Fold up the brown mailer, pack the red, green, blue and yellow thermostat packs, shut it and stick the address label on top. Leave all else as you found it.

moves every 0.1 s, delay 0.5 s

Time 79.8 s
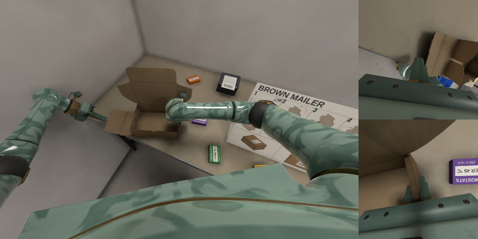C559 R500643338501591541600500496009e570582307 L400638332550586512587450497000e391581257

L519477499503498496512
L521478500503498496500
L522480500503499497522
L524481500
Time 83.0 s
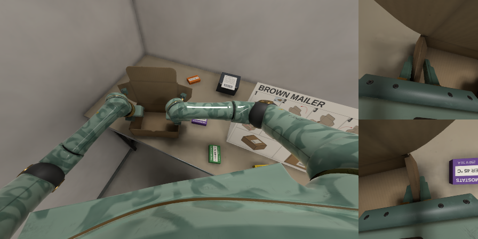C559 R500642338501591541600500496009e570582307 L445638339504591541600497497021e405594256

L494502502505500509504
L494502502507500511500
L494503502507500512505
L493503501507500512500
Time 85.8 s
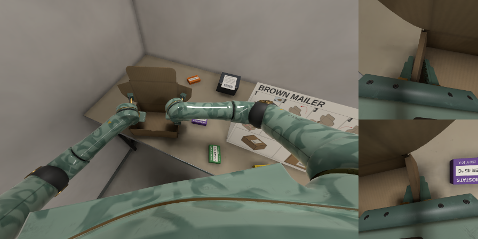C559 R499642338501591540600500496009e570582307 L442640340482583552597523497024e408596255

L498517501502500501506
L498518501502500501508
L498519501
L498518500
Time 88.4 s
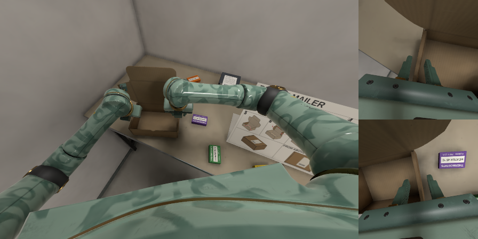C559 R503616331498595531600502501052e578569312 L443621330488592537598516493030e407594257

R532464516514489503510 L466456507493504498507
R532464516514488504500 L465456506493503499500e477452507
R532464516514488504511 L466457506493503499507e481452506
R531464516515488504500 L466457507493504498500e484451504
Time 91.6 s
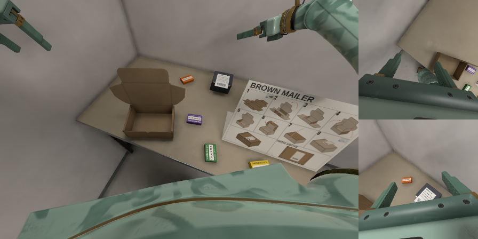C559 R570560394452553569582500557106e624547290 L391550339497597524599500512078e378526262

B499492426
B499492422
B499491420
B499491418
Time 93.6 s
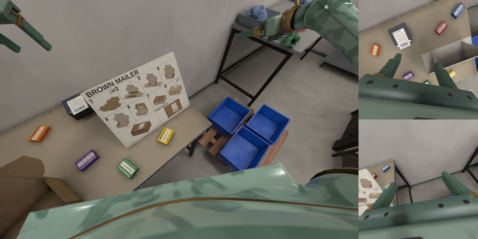C559 R570560394452553569582500557106e624547291 L391550339497597523599500512078e378526263

B500499486
B500499494
hold
hold
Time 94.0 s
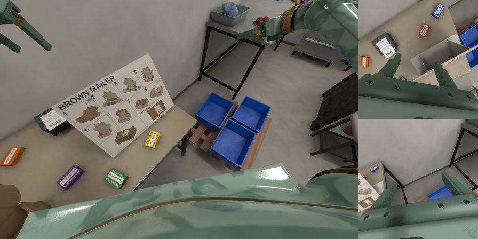C559 R570560394452553569582500557106e624547290 L391550339497597523599500512078e378526264

hold
hold
R500501499 L500501499
R500506500e499509501 L500506500e499503500
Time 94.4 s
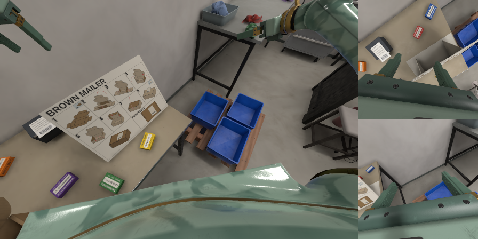C559 R570560394452553569582500557106e624547291 L391550339497597523599500512078e378526263

R500514500e499519502 L500513501e498509500
R500522501499500500500e500524502 L500520501e496515500
R500526501e501525502 L499525501e495519500
R500524500e502525501 L499525500e495520500
R500521499e502524502 L500522499500500500500e496520501
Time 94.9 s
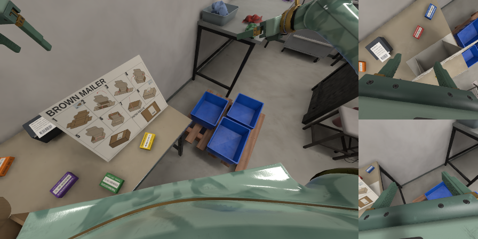C559 R570560394452553570582500557106e624548290 L391551339497597524599500512078e378527262

R500519500e502522502 L501520499e496519502
R500520500e502522502 L500519500e496519502
R500522500e502522501 L500521500e496520502
R500520499e502520501 L500520499e496519502
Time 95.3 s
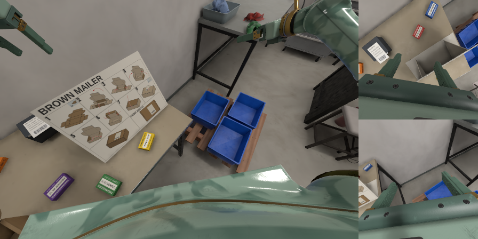C559 R570563391452554569582501557106e625551288 L391553337497597523599500512078e376527259

R500516499e502518501 L500517499e496517502
R500516499e502517502 L500516499e497517502
R500517500e503517502 L500516500e496517502
R500519500e503519501 L500518499e496519502
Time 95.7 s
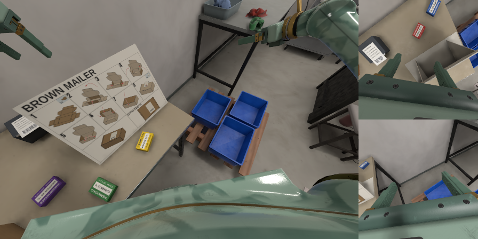C559 R571563388452554569582501557106e626550285 L392553334497597523599500512078e375525256

R500518499e503520501 L500519499e495519501
R500514498e503519501 L500514498e496517502
R500508498e503515501 L500508498e497513502
R500501498501500500500e502507500 L500502498
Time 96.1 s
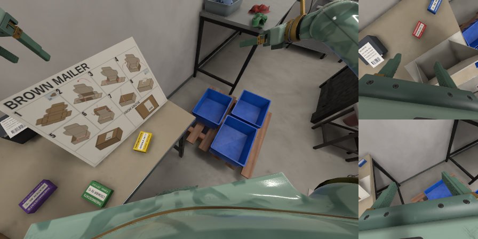C559 R572563384452554569582501557106e628551282 L393553329497597523599500512078e374526253

hold
hold
L500501499500500500500
hold
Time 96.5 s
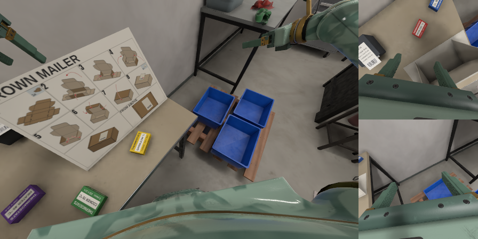C559 R573561379452554569582501557106e630550278 L394550324497597523599500512078e373524249

L497503501501501500500
L486513505503505499500
L474525510505509499500
L468532513506511499500
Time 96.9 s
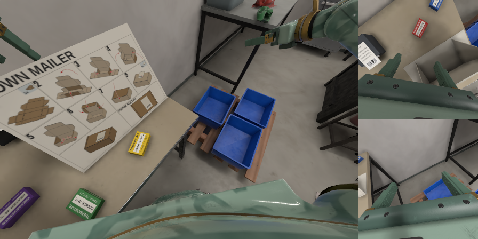C559 R573559378452553570582500557106e631549277 L394549323497597523599500512078e373523248

L470532514507512499503
L478530515507513499500
L486529516508513499509
L495525517508514499500
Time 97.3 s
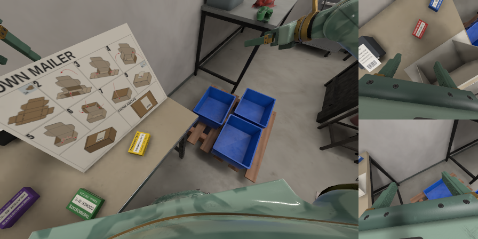C559 R573559378452553570582500557106e630549277 L390553325499597526600499507078e371527246

L503521516508514499509
L510518516508514499500
L514517516509514498509
L516517516509514498500
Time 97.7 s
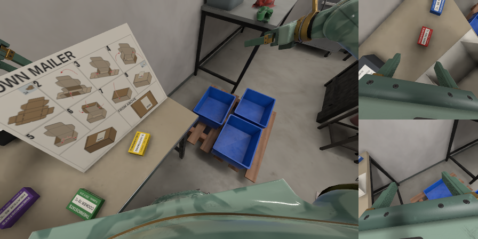C559 R573559378452553569582500557106e631549277 L379566331506594535599497488090e370536243

L515515514507512499500
L509508508504507500500
L504502503502503500500
hold
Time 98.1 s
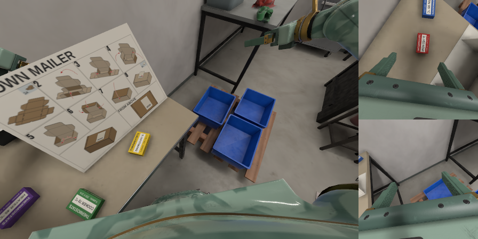C559 R573559378452553569582500557106e630549277 L381575338516589543595498468108e371542245

hold
L501517504500500500497
L503534508
L504542511500499499497e506512508
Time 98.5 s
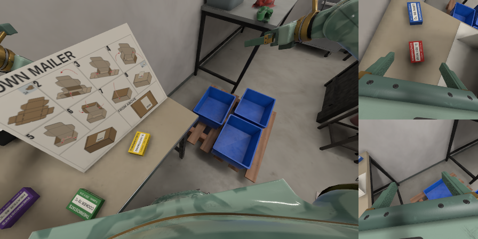C559 R573559378452553569582500557106e631549277 L386580343524585547589500455108e372545246

L505540512500499500500e508513510
L506535512500500500497
L508532513
L507525512500500500497
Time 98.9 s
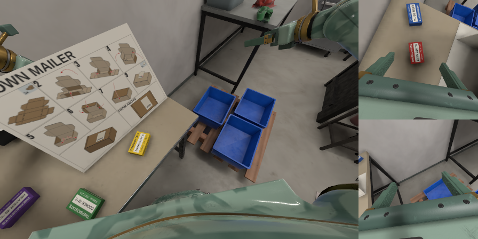C559 R573559378452553570582500557106e630549277 L386585345524585547589500454105e373548248

L505517509
L503508505501499501497
hold
L500500500500500500497
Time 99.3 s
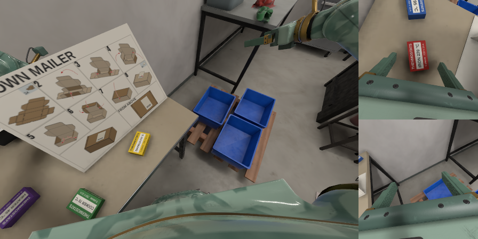C559 R573559378452553569582500557106e630549277 L388601350525585547589499454099e377554253

hold
L500499500500500500497
L500499499
L500499499500500500497
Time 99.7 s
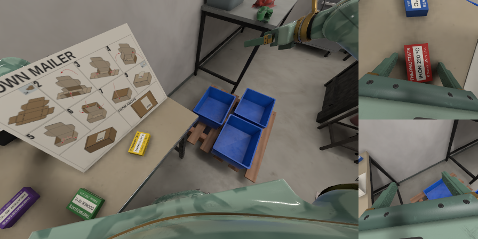C559 R573559378452553569582500557106e630549277 L390608353524585547589500455093e380556256

hold
L500499500500500500497
hold
L500499499500500500497
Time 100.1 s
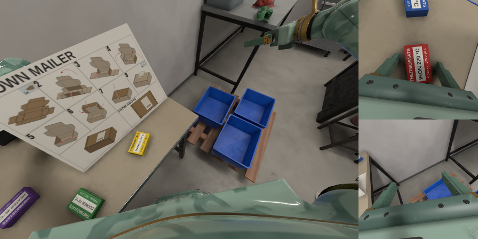C559 R573559378452553569582500557106e630549277 L390608354524585547589500455087e380556256

hold
L500500499500500500497
hold
L500499500500500500497
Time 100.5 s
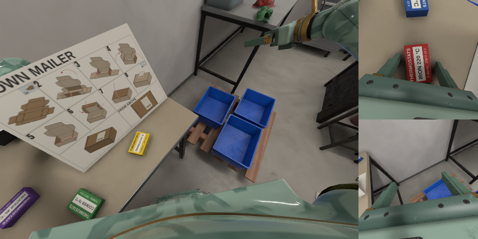C559 R573559378452553569582500557106e630549277 L390608354524585547589500455081e380556256

hold
L500499500500500500497
hold
L500500499500500500497
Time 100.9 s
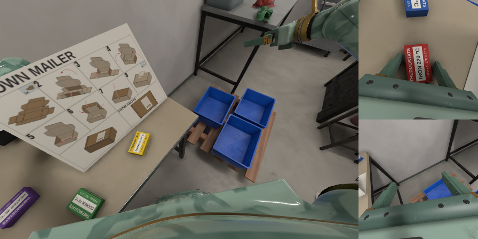C559 R573559378452553569582500557106e630549277 L390608353524585547589500455075e380556256

hold
L500499499500500500497
hold
L500499500500500500497
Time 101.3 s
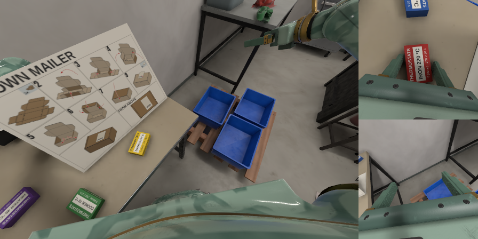C559 R573559378452553569582500557106e630549277 L390608354524585547589500455069e380556256

hold
L501500500500500500497
hold
L500500499500500500497
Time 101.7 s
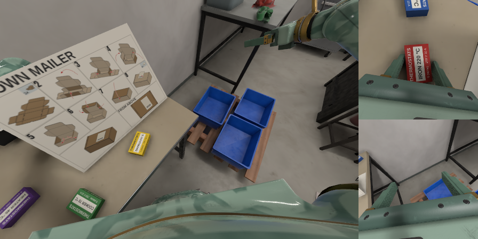C559 R573559378452553569582500557106e630549277 L390608353524585547589500455063e380556256

hold
L500499499500500500497
hold
L500499500501500500497
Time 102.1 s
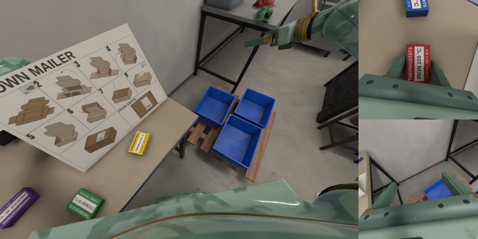C559 R573559378452553569582500557106e630549277 L390608354524585547589500455058e380556256

hold
L500500499500500500497
L500500499500500500497
L500500499500500500497
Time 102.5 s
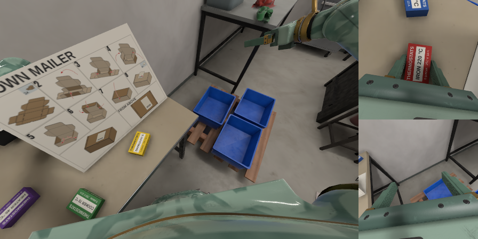C559 R573559378452553569582500557106e630549277 L390608353524585547589500455054e380556256

L500498500500500500497
L499489499500500500497
L497477498500501500497
L489470493503504498497
L480469489507506495500
L474470486509507494497
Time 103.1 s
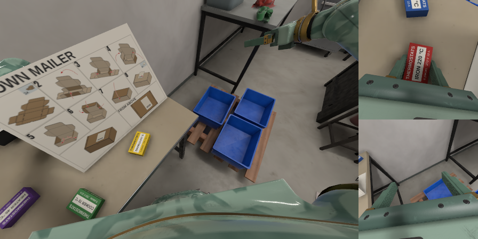C559 R573559378452553569582500557106e630549277 L390608353524585548589500455052e379556255

L475472486509508495500
R501499500 L485482491506505497500
L495493497
hold
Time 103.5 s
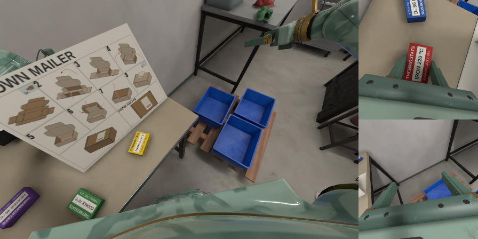C559 R573559378452553569582500557106e630549277 L388600352526584548588500453052e378554254

L500499500
L502496499500501500500
L512479498499504501500
L523461497498508501500
